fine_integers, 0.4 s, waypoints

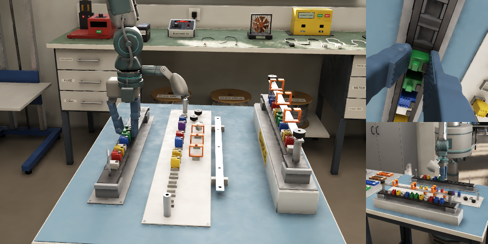R 491 184 51, 0 0 -100, 98 18 0, 21. Base. Camera 874 -800 504, -22 90 -38, 97 24 1
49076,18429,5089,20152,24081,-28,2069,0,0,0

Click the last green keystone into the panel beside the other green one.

49017,18367,4484,20147,24084,-17,0,6,-14,-1
